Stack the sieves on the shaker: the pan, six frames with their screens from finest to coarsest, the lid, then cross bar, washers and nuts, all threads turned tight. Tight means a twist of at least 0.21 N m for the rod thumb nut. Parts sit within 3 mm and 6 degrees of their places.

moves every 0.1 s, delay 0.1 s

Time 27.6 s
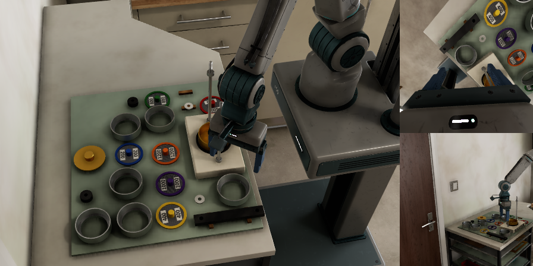C551 R523739421500600501409500542095e556617473

R500542501
R500529500
R501514500
R500505500
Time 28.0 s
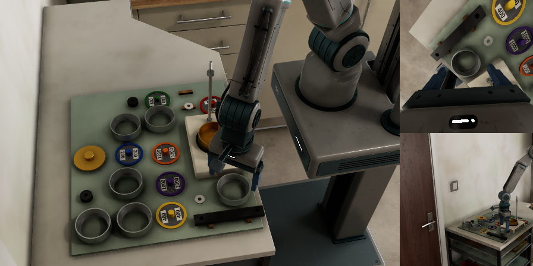C551 R523752421500600500409500542095e548622466

hold
hold
R501511500
R502521501
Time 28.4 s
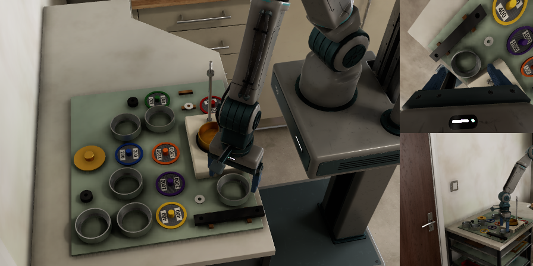C551 R523754421500600500409500542095e547622465

R501525501
R500520500
R500512500
hold
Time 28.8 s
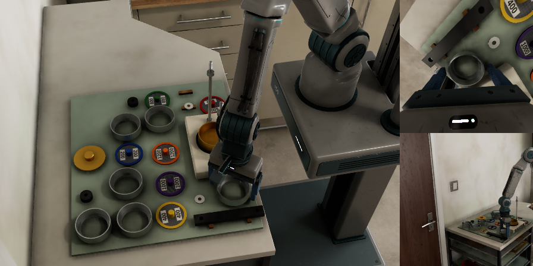C551 R523762421500600500409500542095e543626461

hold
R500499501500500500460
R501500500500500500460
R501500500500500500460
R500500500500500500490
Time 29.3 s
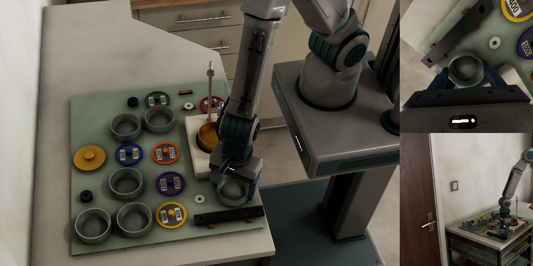C551 R523762421500600500409500542079e543626460

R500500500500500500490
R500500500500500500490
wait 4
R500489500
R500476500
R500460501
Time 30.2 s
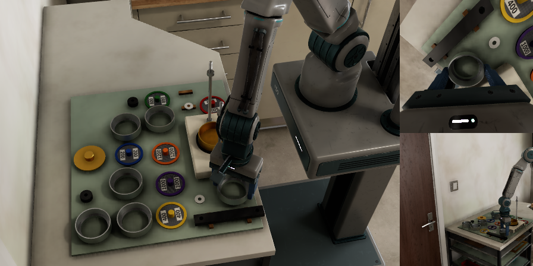C551 R523758421500600500409500542079e545624463

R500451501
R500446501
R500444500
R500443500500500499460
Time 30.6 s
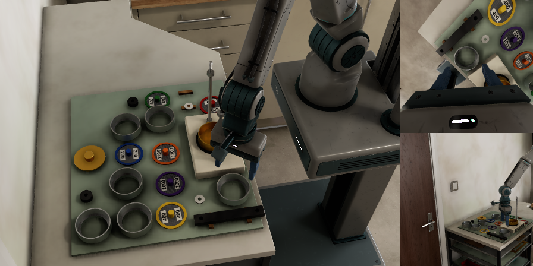C551 R523736421499600500409500542069e558615474

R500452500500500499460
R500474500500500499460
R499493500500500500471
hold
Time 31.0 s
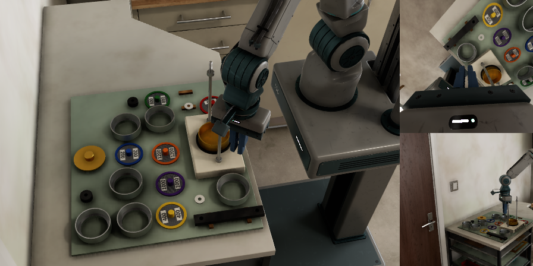C551 R524723421500600500409500542000e566613479

hold
R500501500
R500509500
R500520500
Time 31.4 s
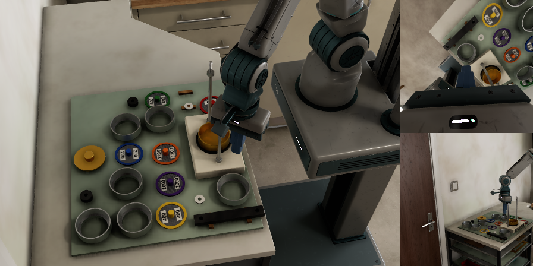C551 R523723421500600500409500542000e566613479

R500534500
R500543500500500500540
R499546500500500500540
R500544500500500500540
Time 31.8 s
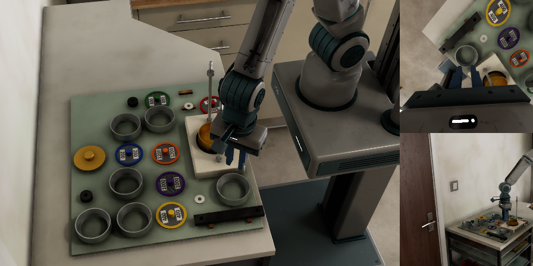C551 R523741421500600500409500542040e555617472

R500536500500500500540
R500525500500500500538
R500512501
R500504501
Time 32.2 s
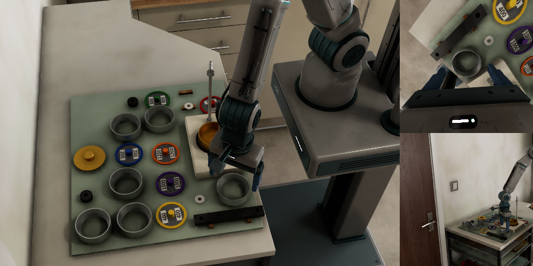C551 R523752421500600500409500542096e547622466

hold
hold
R500510500
R501521500
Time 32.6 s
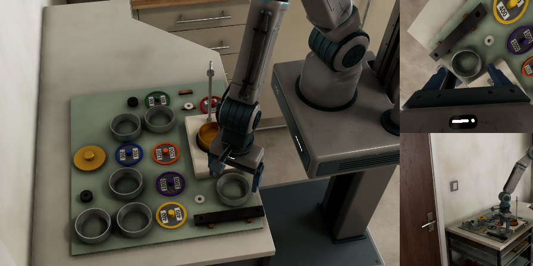C551 R523754422500600500409500542096e547622465

R500524500
R500520500
R500511501
hold
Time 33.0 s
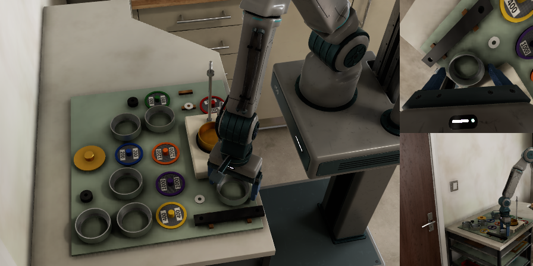C551 R523762422500600500409500542096e542626460

R500500500
R500500500500500500460
R500500500500500500460
R500500500500500500460
R500500500500500500490
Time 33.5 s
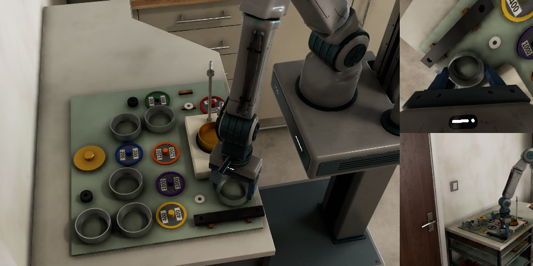C551 R523762422500600500409500542079e542626460

R500500500500500500490
R500500500500500500490
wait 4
R500489500
R500476500
R500461501
R500451501
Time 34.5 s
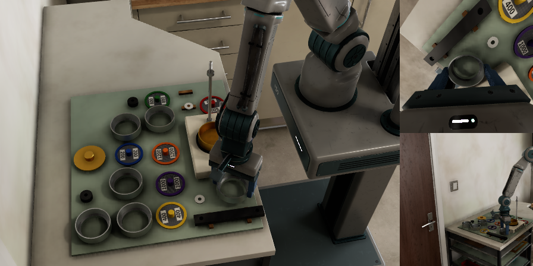C551 R523756422500600500409500542078e547622466

R500445500500500500500
R501444500
R501444500
R500444500
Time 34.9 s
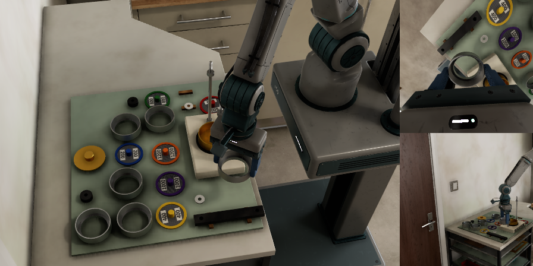C551 R523733422500600500409500542078e562614477

R500444501
R499444502
R497445507
R495448515
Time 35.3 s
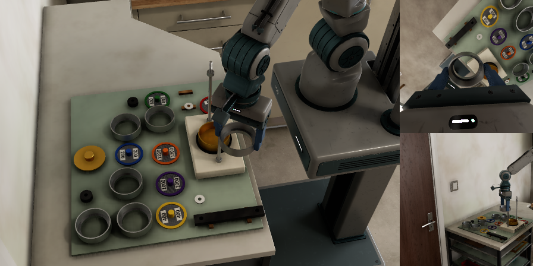C551 R523709422500600500409500542078e576610483

R491455528
R488464538
R485475546
R484485550
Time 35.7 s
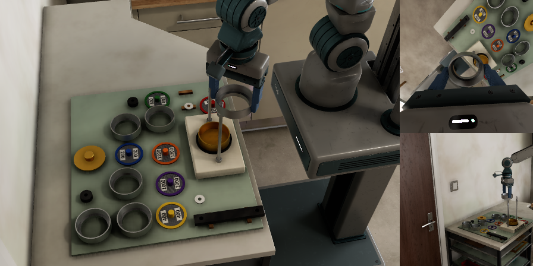C551 R519691435500600499409500542078e587609489

R485498548
R487511542
R490529530
R494544518
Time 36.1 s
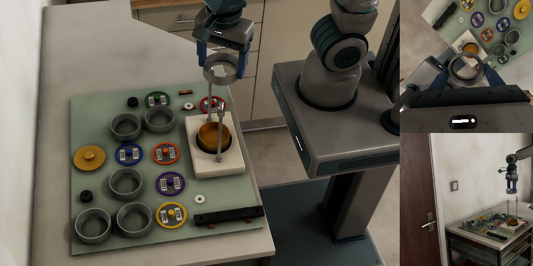C551 R513691452500600499409500542078e589609490

R497553508
R499555502
R500556500
R500555500
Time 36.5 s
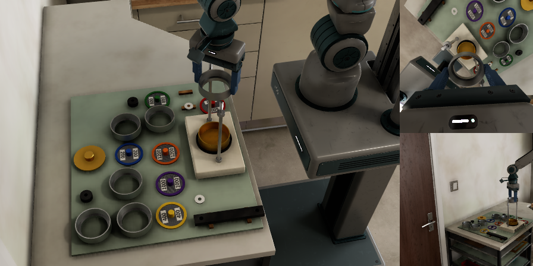C551 R512714457500600500409500542078e578610488

R500554500
R500551500
R500541500
R500528500
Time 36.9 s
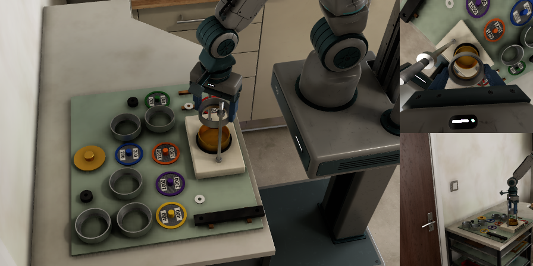C551 R512737457500600500409500542078e562613485

R501514500
hold
hold
hold
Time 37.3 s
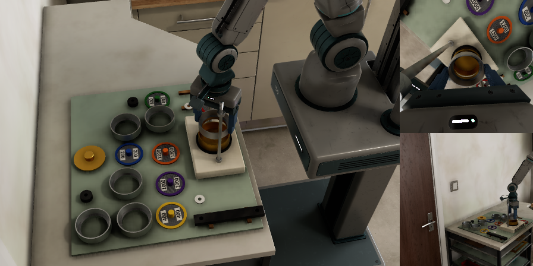C551 R512742457500600500409500542078e559614484

hold
R499508500
R499516500
R500517500
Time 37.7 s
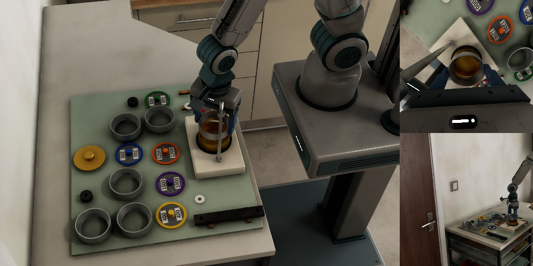C551 R512744457500600500409500542078e558614483

R500511500
R501505501
hold
hold
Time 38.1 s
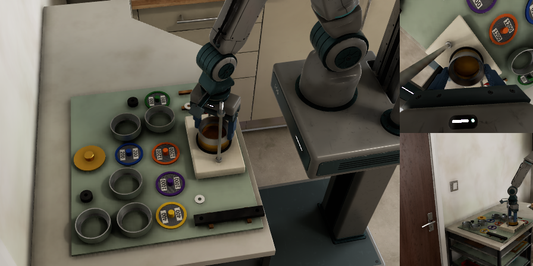C551 R512749457500600500409500542078e553616482

hold
R500500500500499500519
hold
hold
hold
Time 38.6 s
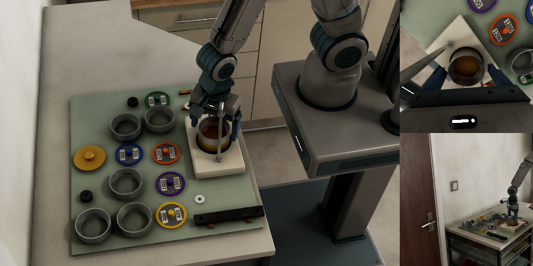C551 R512749457500600500409500541097e553616482

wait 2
R500489500
R500476500
R500461500
R500452500
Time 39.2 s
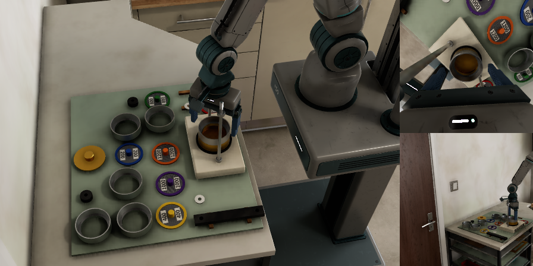C551 R512742457500600500409500542097e557614483

R497446500
R494447500
R485455498
R475468496500500500460
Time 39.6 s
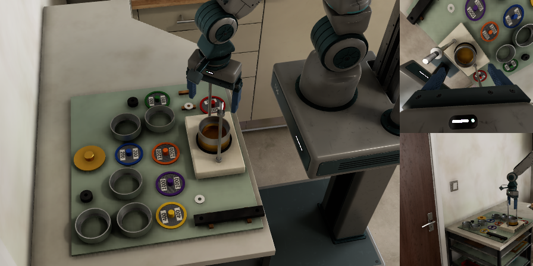C551 R510720456500600500409500541097e574610487

R462488494500501500460
R455506494500501499460
R452522494500500499470
R454531495
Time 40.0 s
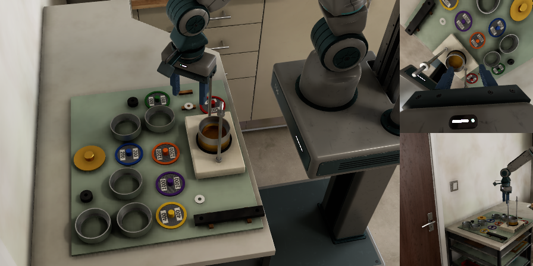C551 R494717454501600500409501542057e565612486

R457537496
R459540497
R460541497
R461541497
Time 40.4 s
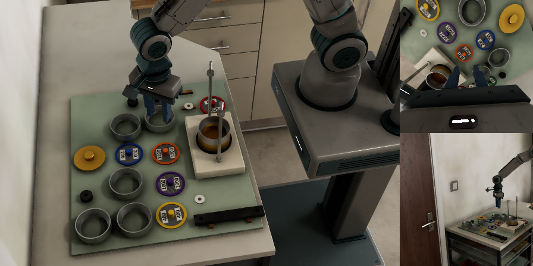C551 R474734452501600500409501542031e538623482

R462540497
R464538497
R471530498
R480521498
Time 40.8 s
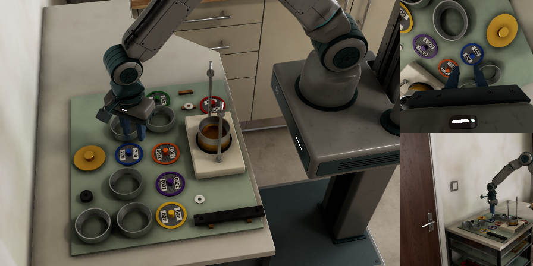C551 R461748450501600500409501542031e525633479

R490511499
hold
hold
hold
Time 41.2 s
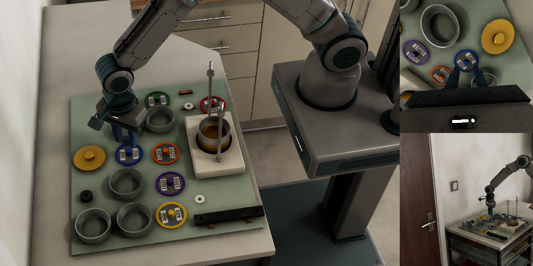C551 R457753450500600500409500542031e520638478

R500512500
R500524500
R500529500
R500523500
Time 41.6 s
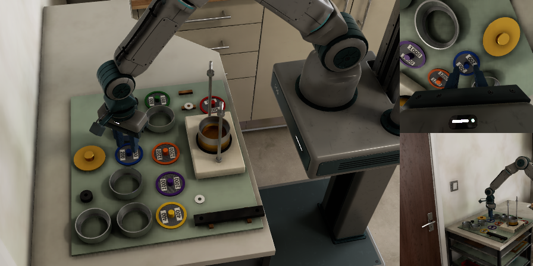C551 R457760450500600500409500542031e516642477

R500513500
hold
R500500500
R500499500500500501468
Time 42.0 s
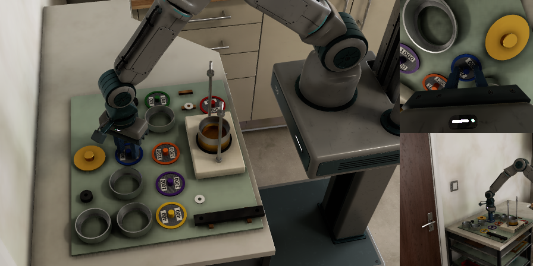C551 R457764450500600500409500542031e515644476

hold
R500500500
hold
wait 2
R501490500
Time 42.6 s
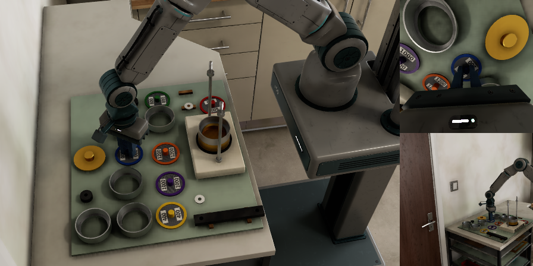C551 R457764450500600500409499542013e515644476

R502478500
R510466501
R520460502
R529458503
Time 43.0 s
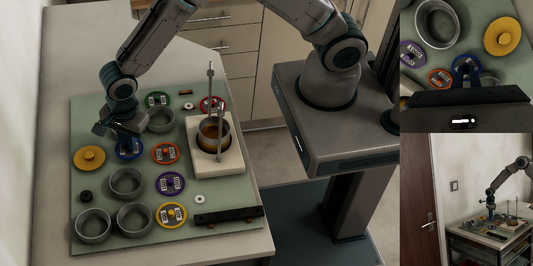C551 R459756450499600500409499542013e519639477

R535460503500500499500
R537462503
R538462503
R539462503
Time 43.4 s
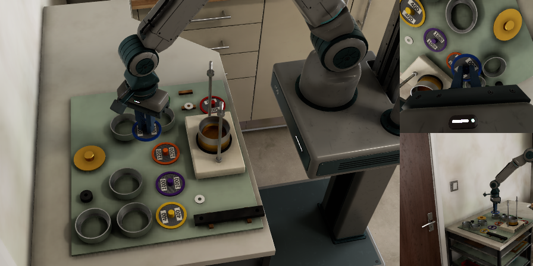C551 R472739451499600500409499542013e535625481

R540463503
R541466503
R543470504
R545478505
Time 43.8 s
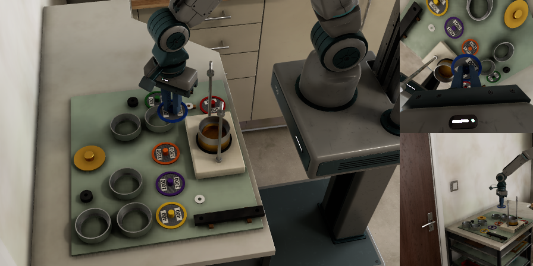C551 R489723453499600500409500542013e555615485

R545488506
R538506506
R528522505
R517537503
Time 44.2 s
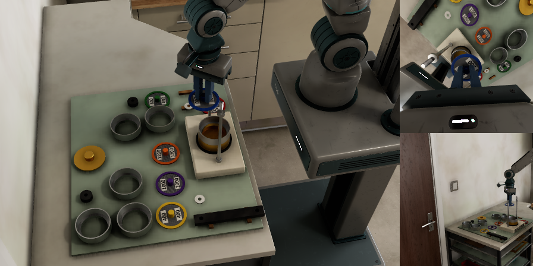C551 R508720456500600500409500542013e573610487

R509543501
R504537500
R502526500
R501513500
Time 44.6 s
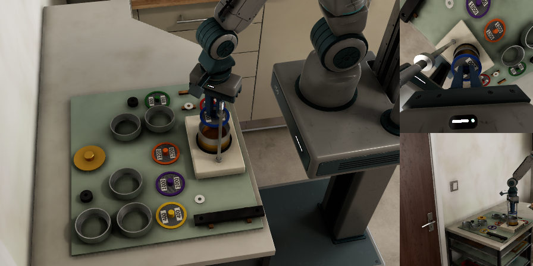C551 R511736456500600500409500542013e563612485

hold
hold
hold
R499509501
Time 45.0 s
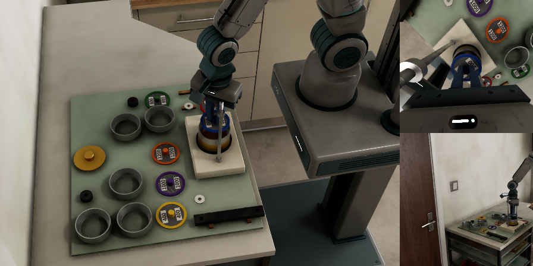C551 R512738456500600500409500542013e563613485

R499518500
R499521500
R500517500
R501513500
